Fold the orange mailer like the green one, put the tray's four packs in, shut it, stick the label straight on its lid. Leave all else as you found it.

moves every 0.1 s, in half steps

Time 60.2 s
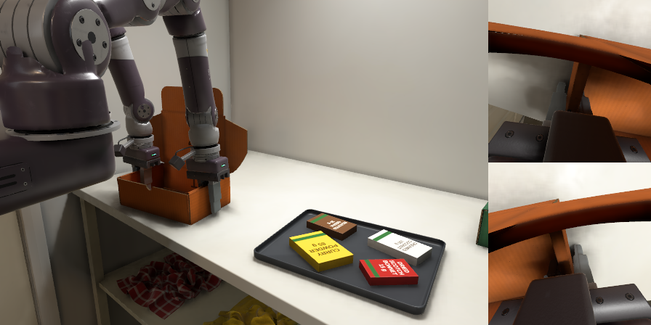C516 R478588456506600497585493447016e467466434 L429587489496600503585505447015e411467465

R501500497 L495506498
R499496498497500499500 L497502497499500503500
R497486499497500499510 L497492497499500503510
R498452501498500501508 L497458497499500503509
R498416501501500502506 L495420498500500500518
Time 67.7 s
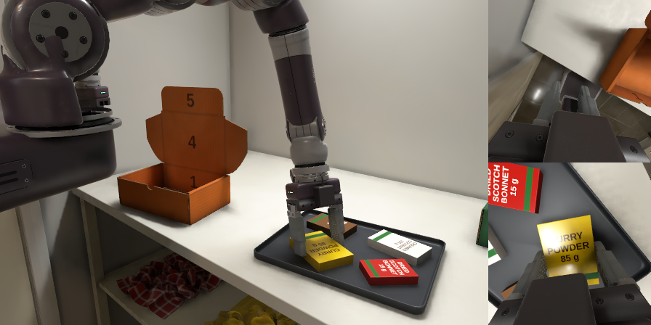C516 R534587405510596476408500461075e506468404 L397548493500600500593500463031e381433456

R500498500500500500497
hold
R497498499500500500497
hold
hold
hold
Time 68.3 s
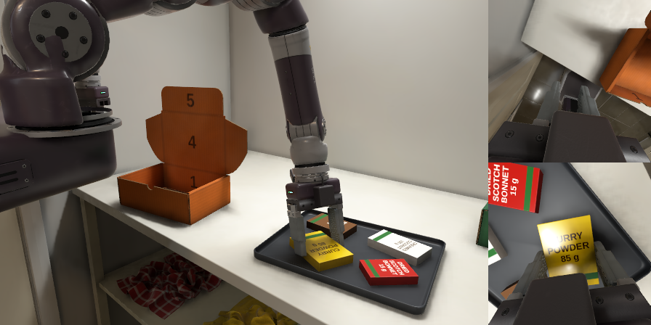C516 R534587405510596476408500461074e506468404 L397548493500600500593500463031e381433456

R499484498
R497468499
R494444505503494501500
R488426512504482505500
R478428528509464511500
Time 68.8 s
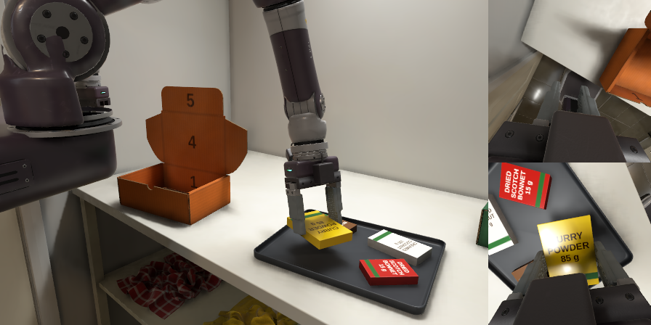C516 R533575408510597479412499452074e503458402 L397548493500600500593500463031e381433456

R464442543515446518500
R460454551516436521500
R458460552516432521500
R455464551514430520500
R453470550510428517500
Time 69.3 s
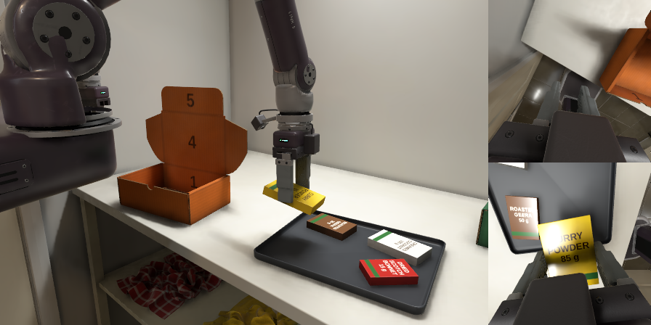C516 R522564421500600496455496411074e496446402 L397548493500600500593500463031e381433456

R448476550507428515500
R447482548505428511500
R448486546503428507500
R445490543500428504500
R444490541500428504500
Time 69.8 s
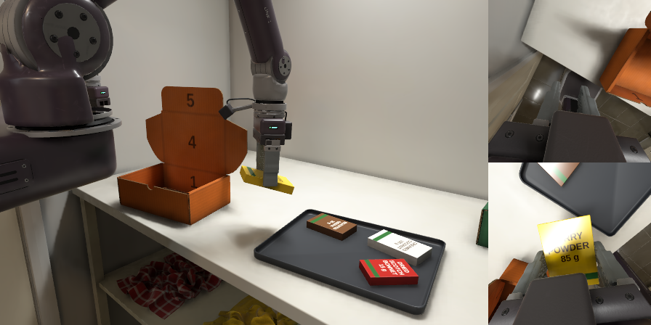C516 R508560433496600496520497402074e488444408 L397548493500600500593500463031e381433456

R443490539500428504500
R442490537500428504500
R440490536502428504500
R429492541503432503500
R415494550504438500500
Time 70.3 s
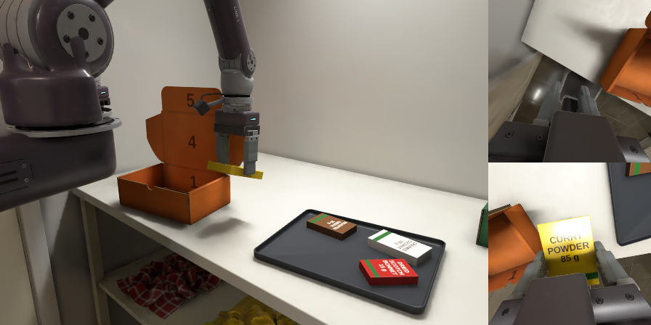C516 R491559444497600494576499435074e477442415 L397548493500600500593500463031e381433456

R405500561509458496500
R398506566516480493500
R395508568517494490500
R393508569519500489500
R396510570520502491500
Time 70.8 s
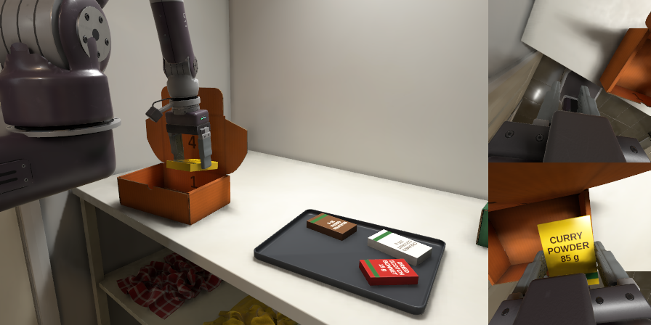C516 R464561462507600507585498447074e457443423 L397548493500600500593500463031e381433456

R396510570520502491500
R398510571520502491500
R405516567518502492500
R437536555515500493500
R473552541
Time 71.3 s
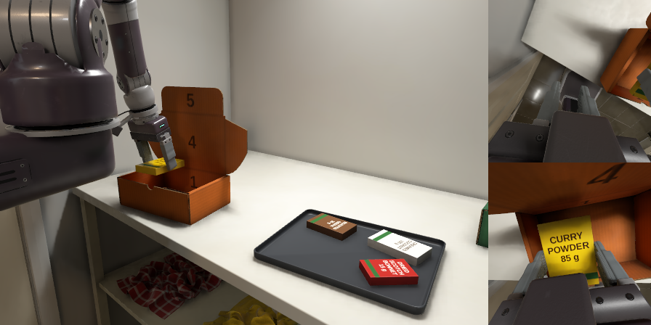C516 R442568479515597520585498447074e438451429 L396548493500600500593500463031e381433456

R496548526504502500500
R506532513
R506516504
hold
hold
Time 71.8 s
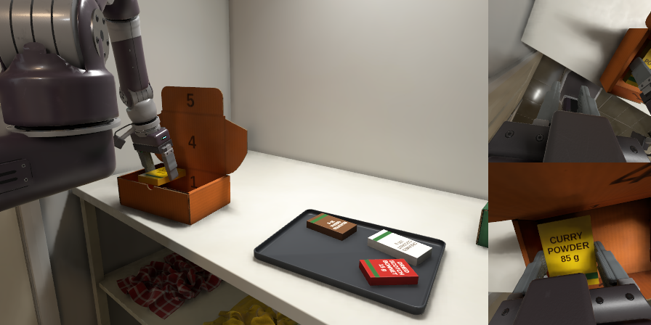C516 R443574481515597521584499446074e438459433 L397548493500600500593500463031e381433456

hold
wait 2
R503496497
hold
R503498497
hold
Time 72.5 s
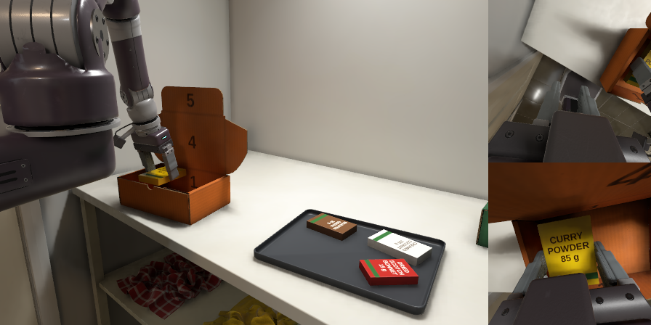C516 R443574481514597521584499446074e438459433 L397548493500600500593500463031e381433456

hold
hold
R499508498
R499522498
R499540498
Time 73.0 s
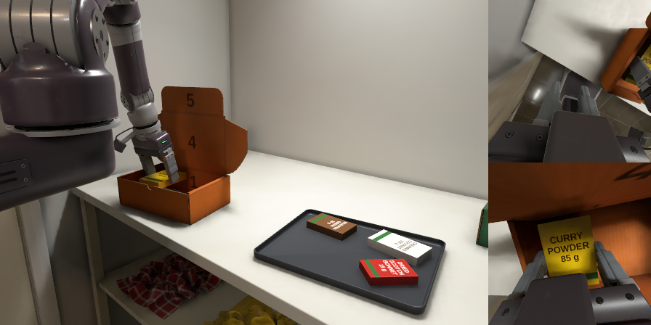C516 R443577482514597521584499446074e438461433 L397548493500600500593500463031e381433456

R498550496503498501500
R499548498
R501536497
R501522497
R499512498
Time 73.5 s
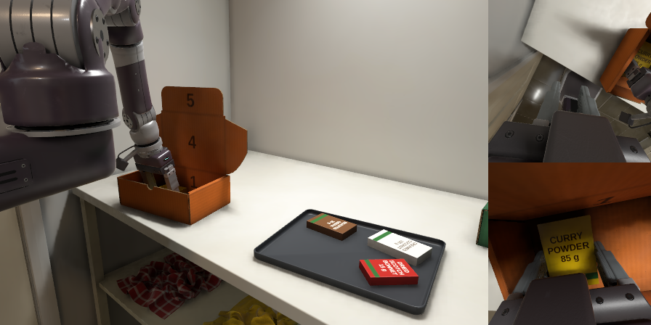C516 R443587482514597522585500447074e438471436 L397548493500600500593500463031e381433456

R498506496
hold
hold
R500504496500500500490
R501502497500500500490
R501502497500500500490
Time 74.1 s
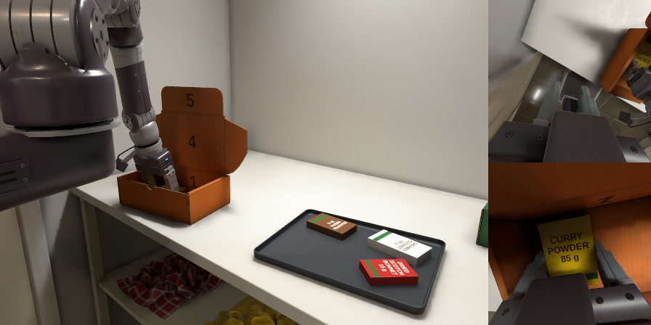C516 R443588482514596523585500447073e438471436 L397548493500600500593500463031e381433456

R501500497
hold
R501498497
hold
R501496497498500501510
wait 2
